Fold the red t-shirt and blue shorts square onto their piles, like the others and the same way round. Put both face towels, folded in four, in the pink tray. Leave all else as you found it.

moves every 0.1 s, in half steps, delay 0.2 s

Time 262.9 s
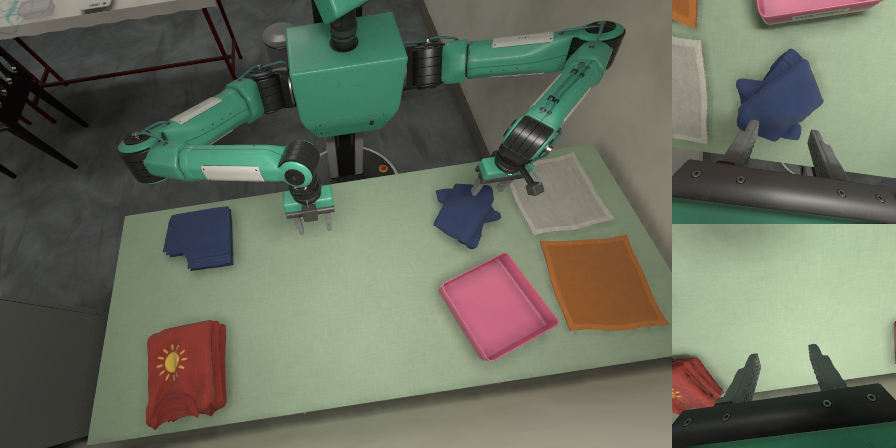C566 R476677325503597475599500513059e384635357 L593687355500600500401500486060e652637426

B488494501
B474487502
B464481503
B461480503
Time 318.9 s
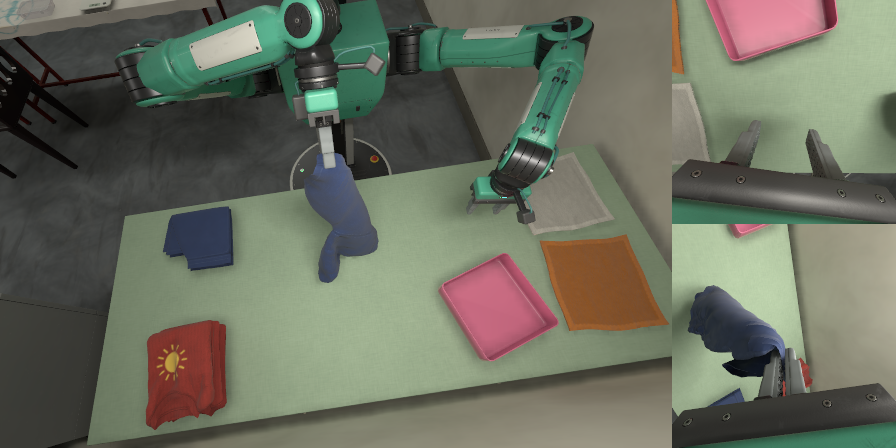C566 R491614330507582443511443419005e401601379 L585682337500600500400500502055e627628420

hold
hold
hold
hold
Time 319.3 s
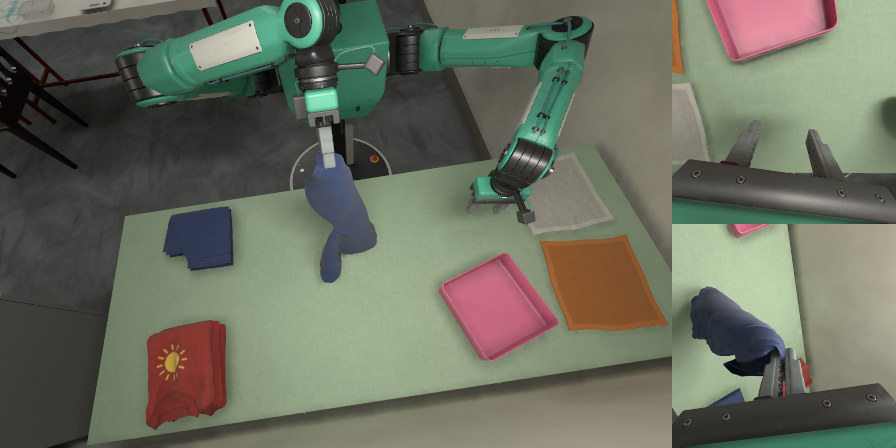C566 R491614330507582443511443419005e401601379 L585682337500600500400500502055e627628420

hold
hold
hold
hold
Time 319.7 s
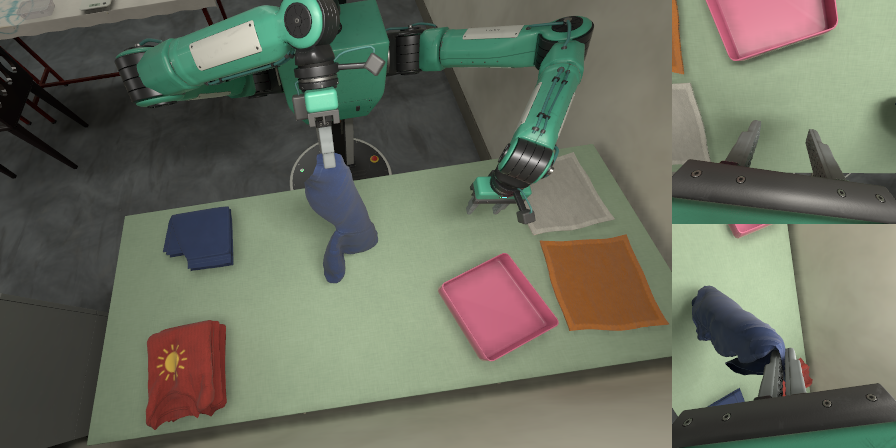C566 R491614330507582443511443419005e401601379 L585682337500600500400500502055e627628420

hold
hold
hold
hold
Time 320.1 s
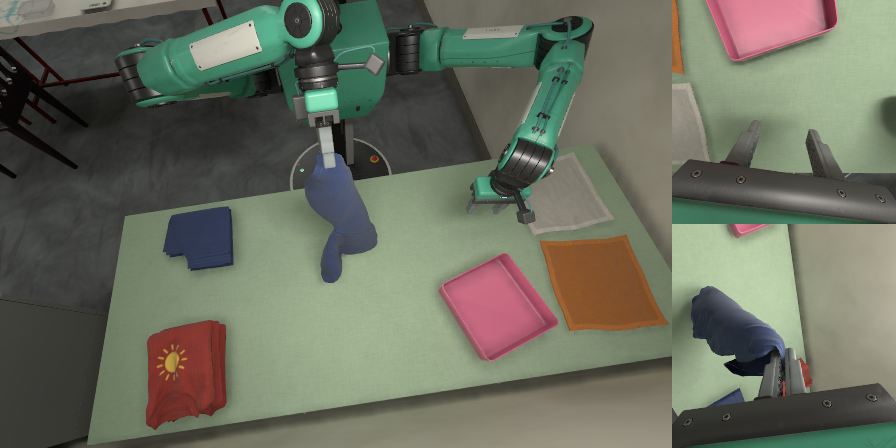C566 R491614330507582443511443419005e401601379 L585682337500600500400500502055e627628420

hold
hold
hold
hold
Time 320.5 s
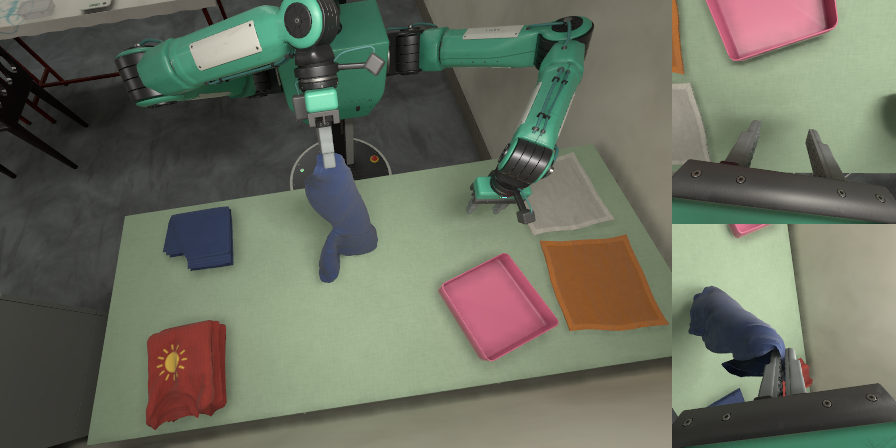C566 R491614330507582443511443419005e401601379 L585682337500600500400500502055e627628420

hold
hold
hold
hold
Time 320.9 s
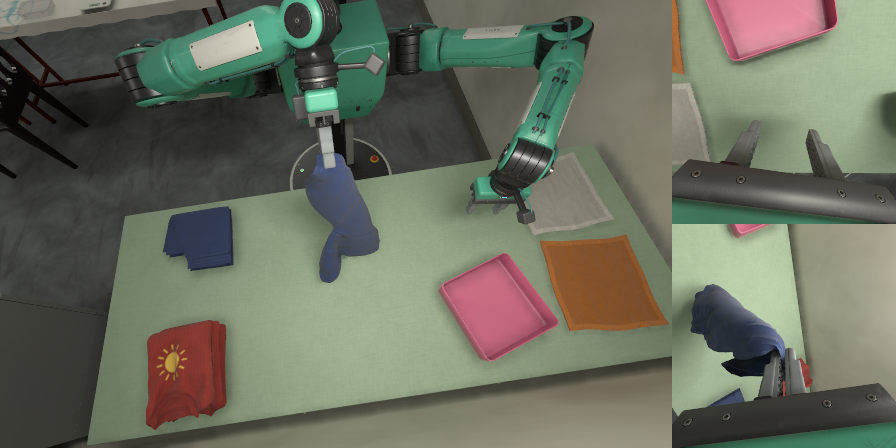C566 R491614330507582443511443419005e401601379 L585682337500600500400500502055e627628420

hold
hold
hold
hold
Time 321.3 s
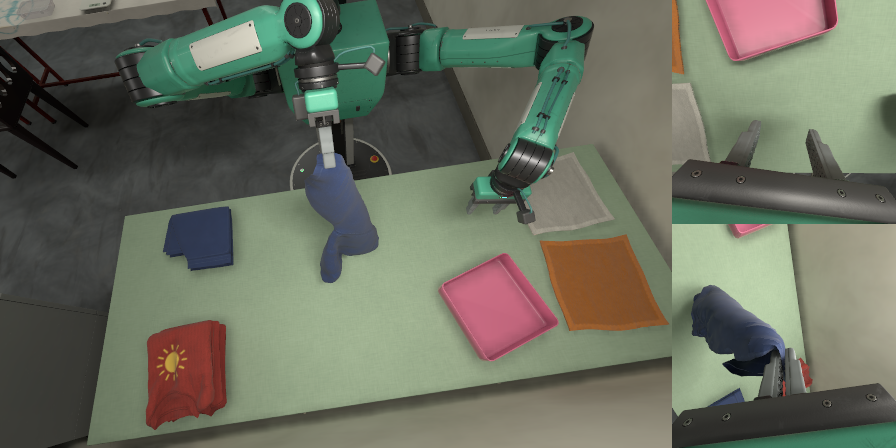C566 R491614330507582443511443419005e401601379 L585682337500600500400500502055e627628420

hold
hold
hold
hold
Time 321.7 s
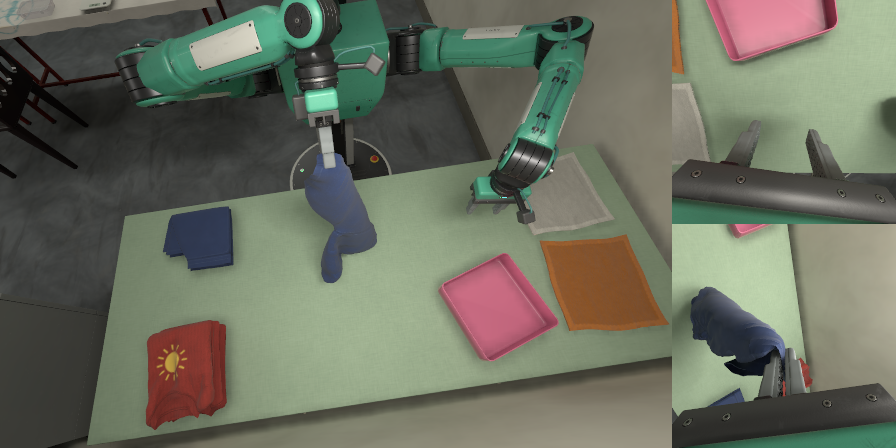C566 R491614330507582443511443419005e401601379 L585682337500600500400500502055e627628420

hold
hold
hold
hold
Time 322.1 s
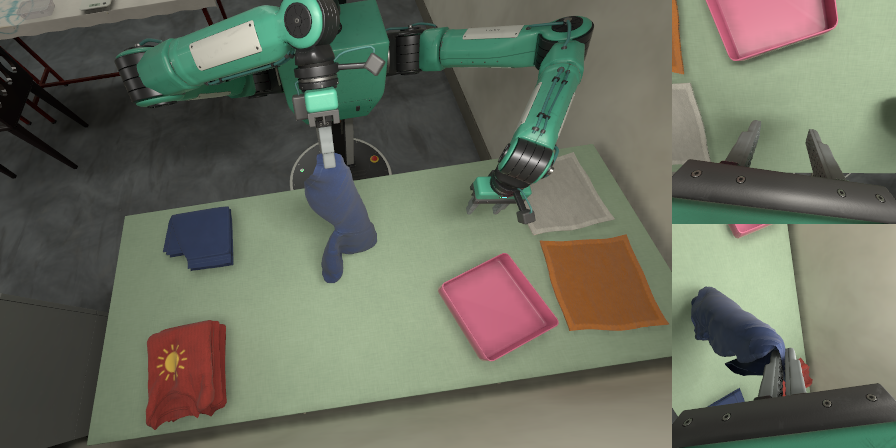C566 R491614330507582443511443419005e401601379 L585682337500600500400500502055e627628420

hold
hold
hold
hold
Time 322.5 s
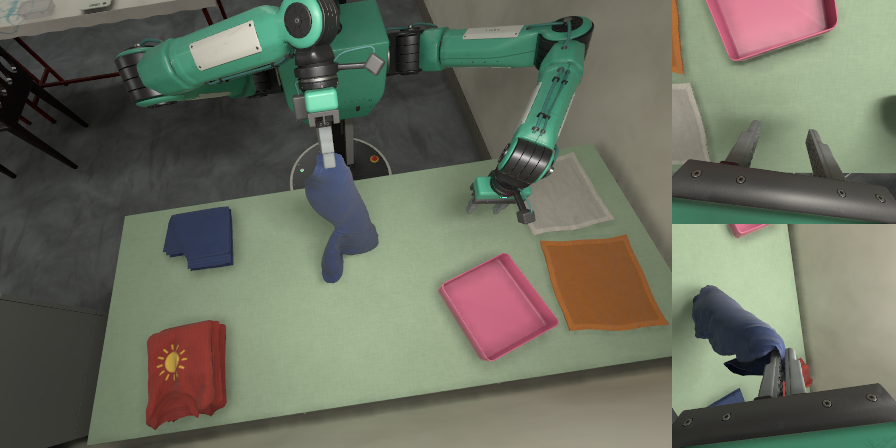C566 R491614330507582443511443419005e401601379 L585682337500600500400500502055e627628420

hold
hold
hold
hold
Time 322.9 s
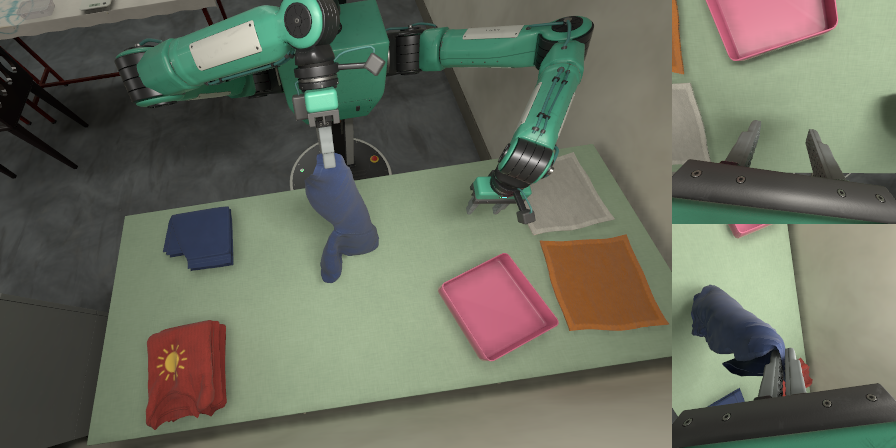C566 R491614330507582443511443419005e401601379 L585682337500600500400500502055e627628420

hold
hold
hold
R494496501501504498500 L489496505494502501500
R492496501502510497500 L480494508490506503500
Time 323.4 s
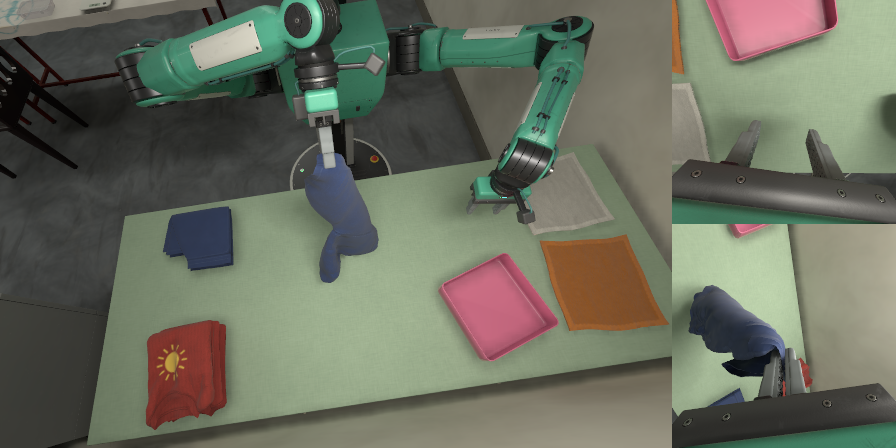C566 R491614330507582443511443419005e401601379 L585682337500600500400500502055e627628420

R492494501505516496500 L470492511487508505500
R489494502506522495500 L462492515483510507500
R488494499509524494500 L458490515480510508500
R487494501509524494500 L458490515480510508503
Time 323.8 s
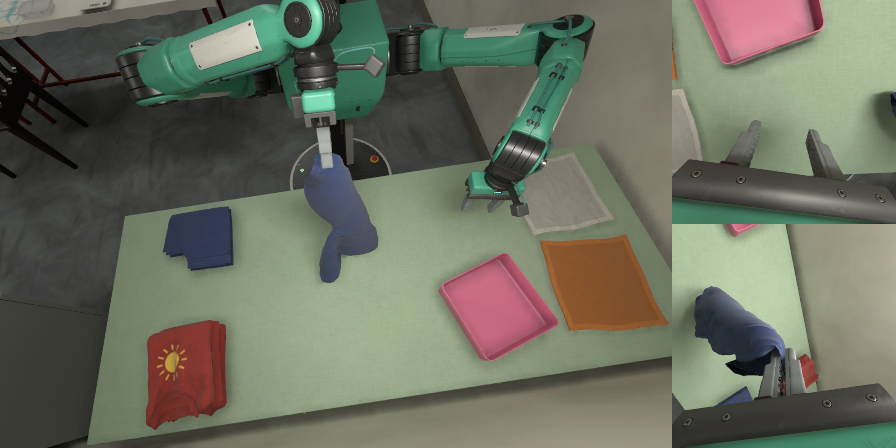C566 R490613330504583445503445417005e402601380 L581681338497600493400497507055e628629422

R487492501506522495500 L456490513480510508500
R486492500506522495500e511490505 L458490515481512509500
R487492501507524493500e512482514 L458488515481512509500
R489494502509524494500e512478518 L458488515480510508500e510502517
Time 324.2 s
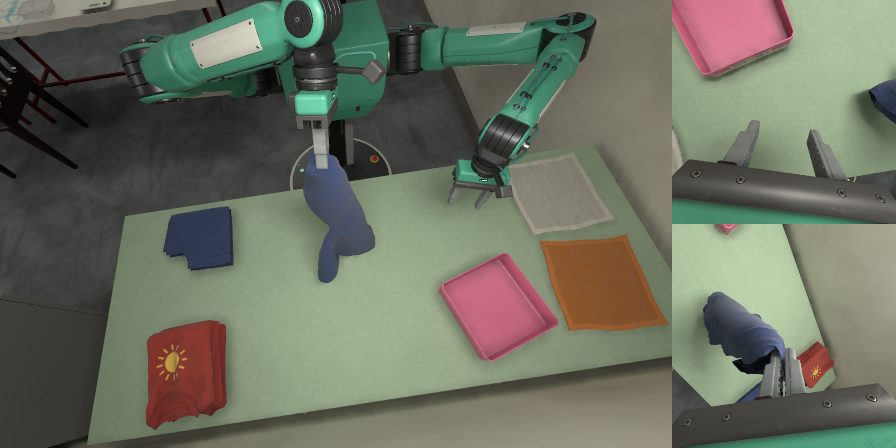C566 R487612329499586450487450414005e404600380 L572679341490597479401493515058e632631427

R487494501508522496500e512482514 L457488516480510508500
R487492501506522495500e514484512 L457488516480510508500
R487492501507524493500e513488509 L458490515481510509500
R487492501507524493500e515486510 L458490515481512509500
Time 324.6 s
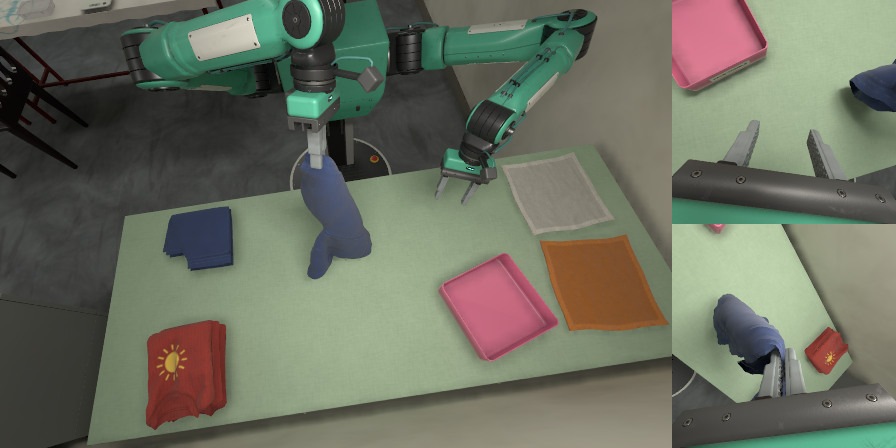C566 R485611329494590456470456415005e407595383 L563677344483592466403491524058e634631431

R488494499508524496500e514488508 L457490516480512508500
R487494501508522496500e516488509 L457488516480510508503
R489492502508522496500e514490508 L457486516480510508500
R487492501507524493500e515488510 L457488516480512508500
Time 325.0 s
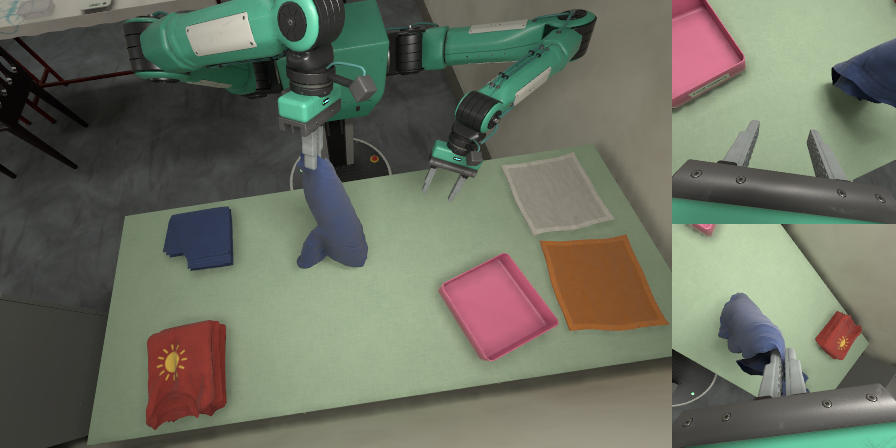C566 R483610328490592463454463419005e409593386 L555675347474586455406489533058e636633434

R490492500507524493500e516490509 L457488516480512508500
R489494502506522495500e516490509 L457488516481510509500
R489494502508522496500e515494506 L457486516481510509500
R487492501509524494500e515492506 L457488516480512508500
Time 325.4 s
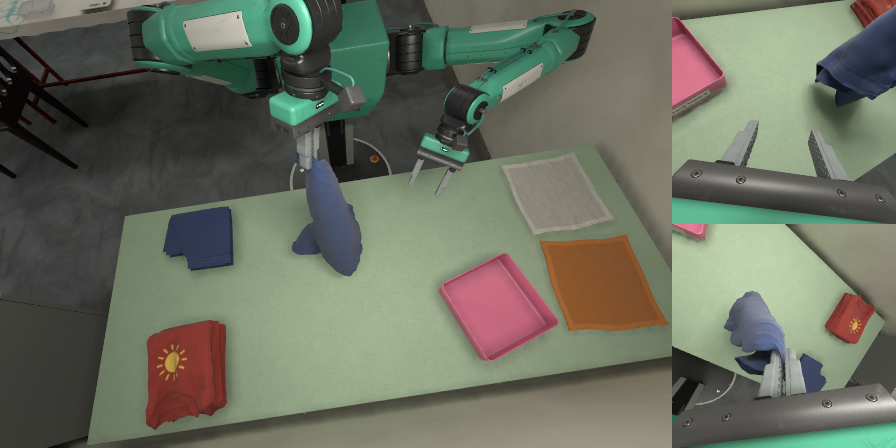C566 R482609328489595470440470426005e411590388 L546673350466577446410489542061e637635436

R487492501509524494500e515494503 L457488516480512508500
R489492502506524495500e514498500 L457488519480512508503
R490494500506524495500e515496503 L457488519480510508500
R490494500508522496500e517492507 L456486518480510508500
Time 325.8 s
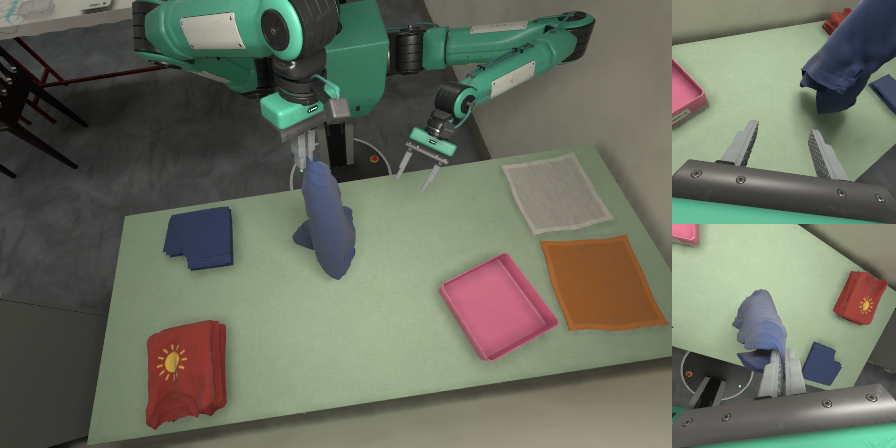C566 R480608328488597478427476436005e414588390 L537671353457566439414491550061e638636437

R489492502508522496500e517494504 L456486518481512509500
R489492502509524494500e514502498 L456486518481512509500
R490492500507524493500 L459486517480510508500
R488494499506524495500 L457486519479510509500
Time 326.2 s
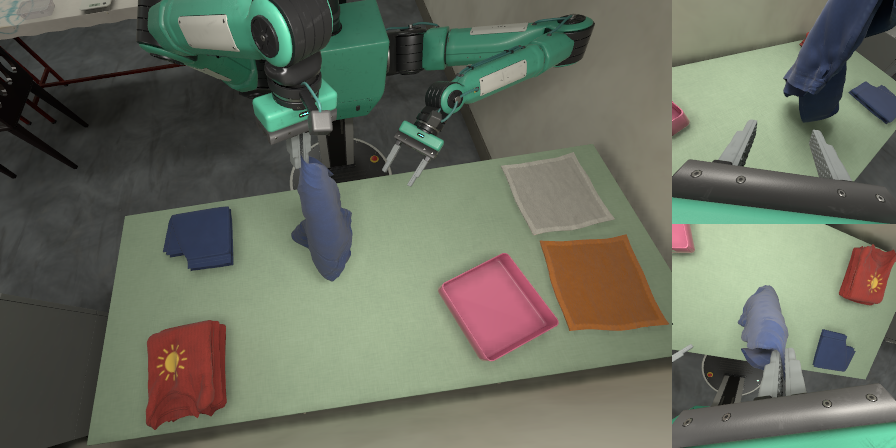C566 R478607328488598486416482448005e417586391 L529669356448554434419493558064e638638436

R489494502508522496500 L457488519480512508500
R489492502509522494500 L457486519480512508500
R492494501506518495500 L465488515484508506500
R494496501504514498500 L475492512488506506500
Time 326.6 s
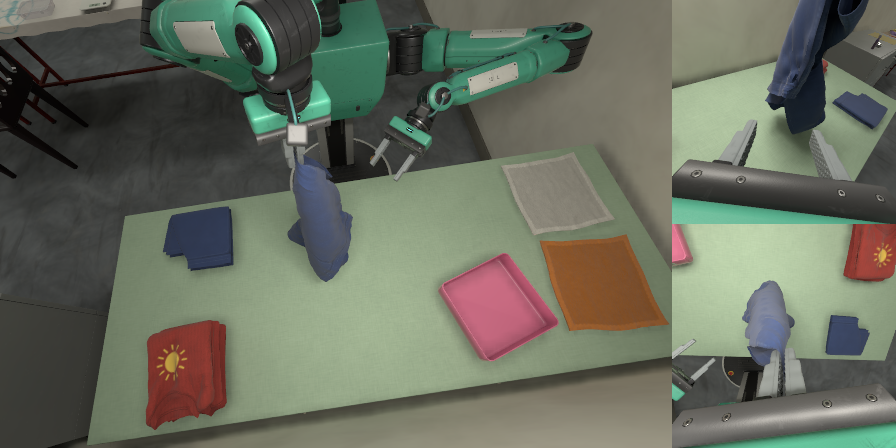C566 R476606327490599494408489462005e418587390 L520666359440541431424498565064e638641433

R496496502 L484494509
hold
hold
hold
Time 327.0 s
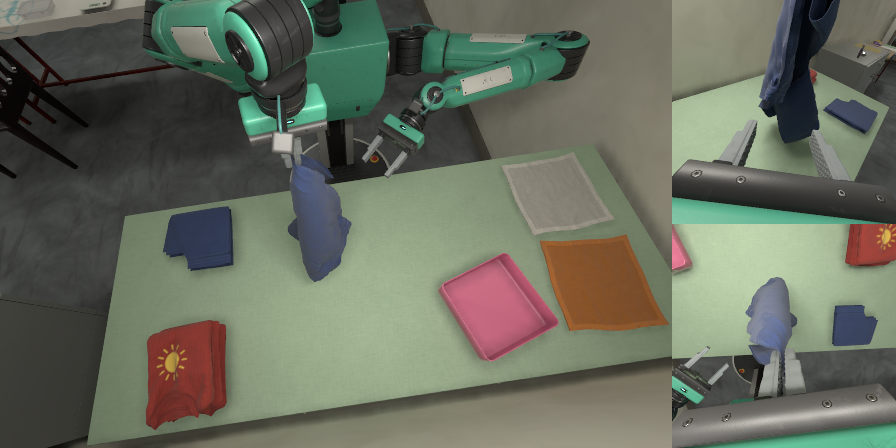C566 R476606327492600497405491470005e419588389 L516665361436534431426500568064e638644430

hold
hold
L500500500
hold
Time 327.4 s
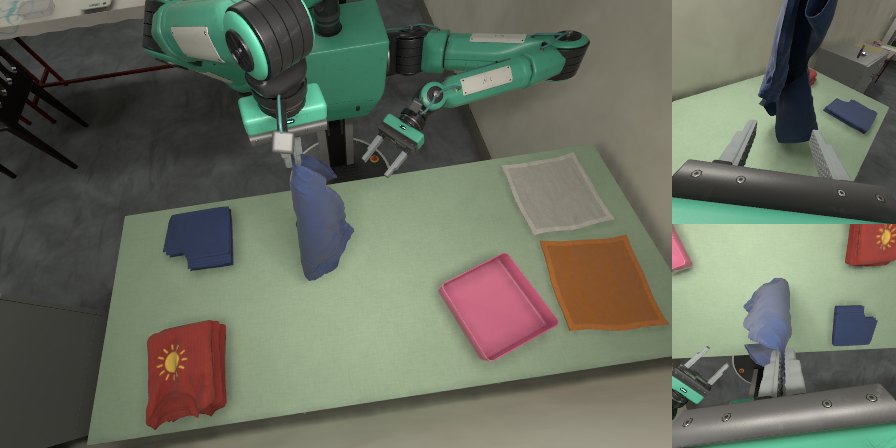C566 R475606327492600497405491470005e419588389 L516665361436534431426500568064e638644430

hold
hold
hold
hold
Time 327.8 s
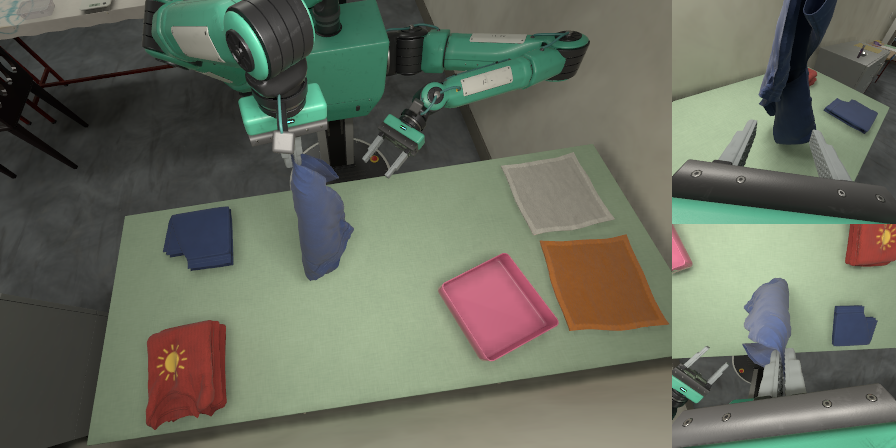C566 R476606327491600497405491470005e419588390 L516665361436534431426500568064e638644430

hold
hold
hold
hold
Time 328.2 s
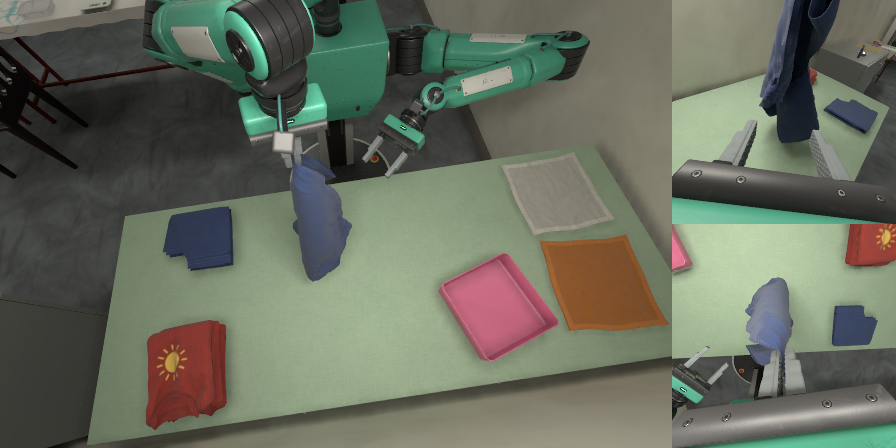C566 R476606327491600497405491470005e419588390 L516665361436534431426500568064e638644430

hold
hold
hold
hold
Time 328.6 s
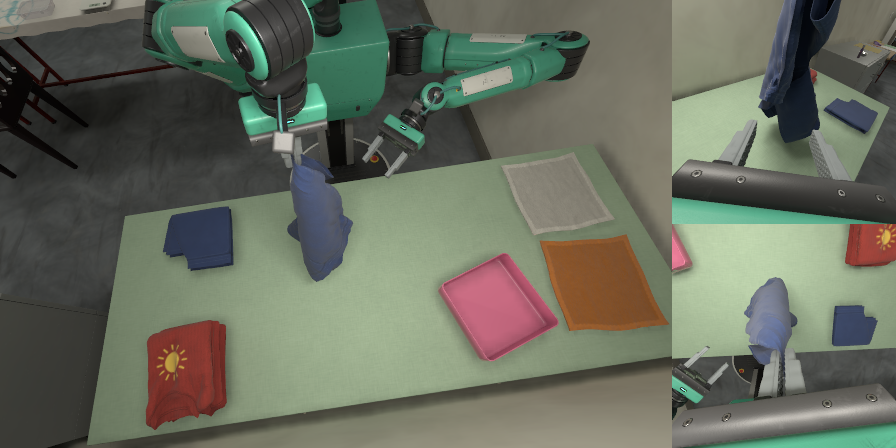C566 R475606327492600497405491470005e419588390 L516665361436534431426500568064e638644430

hold
hold
hold
hold
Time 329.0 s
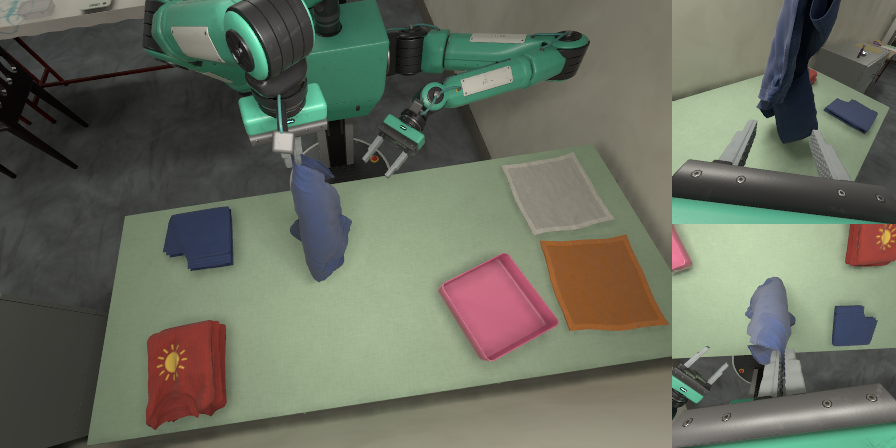C566 R475606327492600497405491470005e419588390 L516665361436534431426500568064e638644430

hold
hold
hold
hold
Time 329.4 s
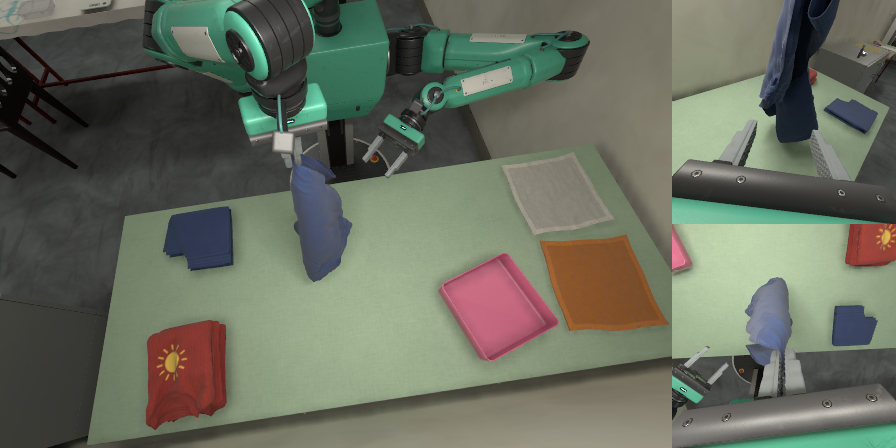C566 R475606327492600497405491470005e419588390 L516665361436534431426500568064e638644430

hold
hold
hold
hold
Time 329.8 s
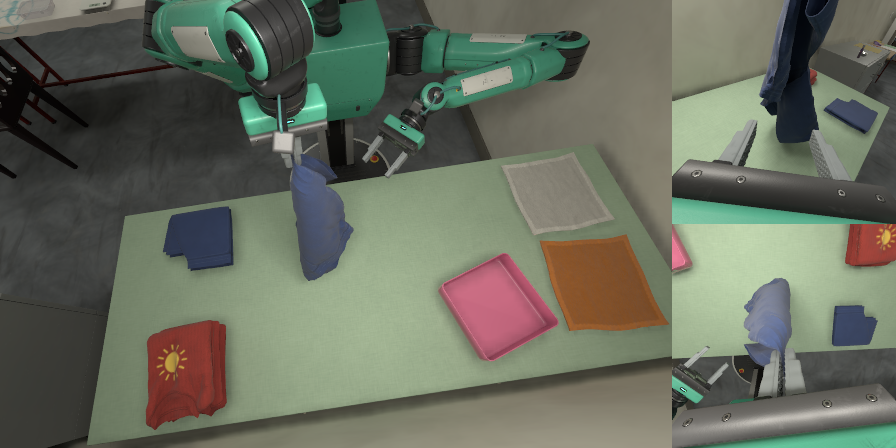C566 R475606327492600497405491470005e419588390 L516665361436534431426500568064e638644430

hold
hold
hold
hold
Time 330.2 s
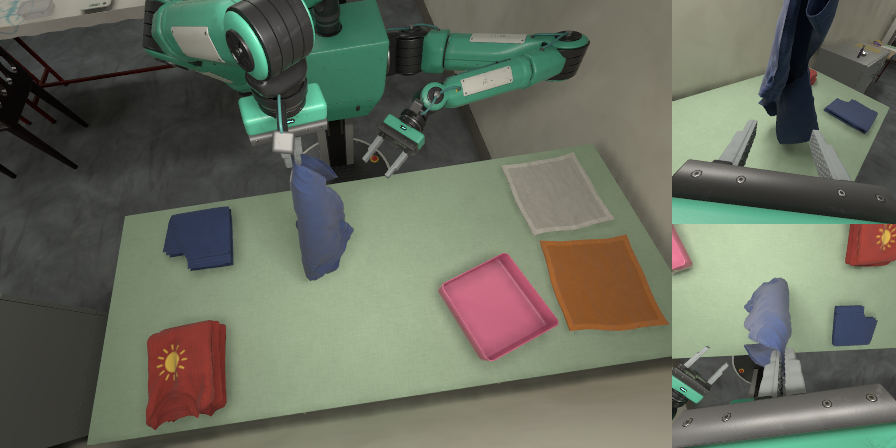C566 R475606327492600497405491470005e419588390 L516665361436534431426500568064e638644430

hold
hold
hold
hold
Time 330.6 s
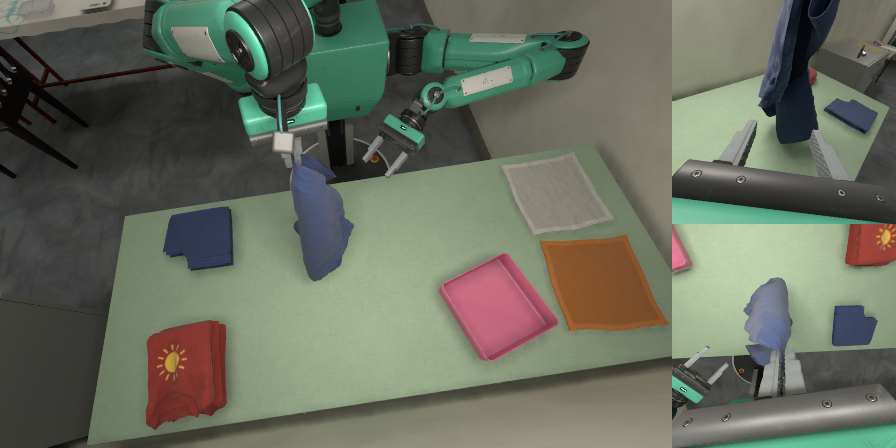C566 R475606327492600497405491470005e419588390 L516665361436534431426500568064e638644430

hold
hold
hold
hold
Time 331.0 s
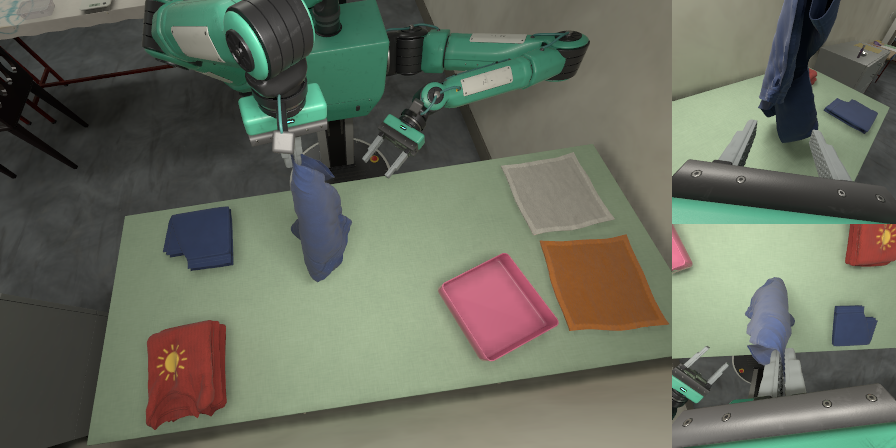C566 R475606327492600497405491470005e419588390 L516665361436534431426500568064e638644430

hold
hold
hold
hold
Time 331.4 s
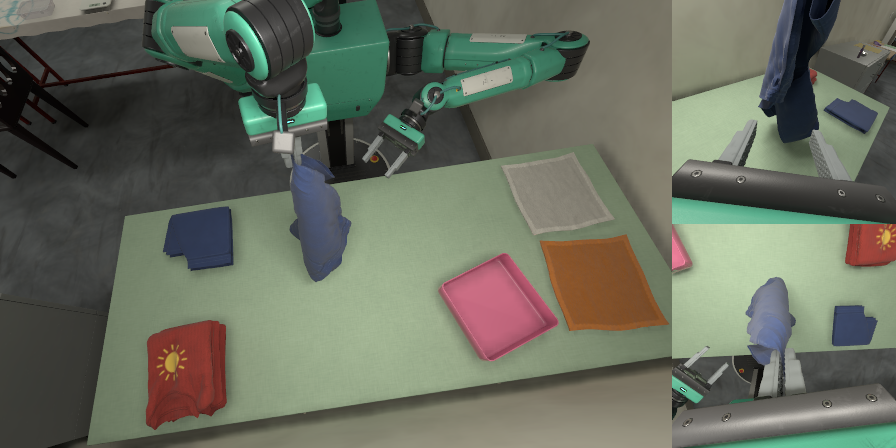C566 R475606327492600497405491470005e419588390 L516665361436534431426500568064e638644430

hold
hold
hold
hold
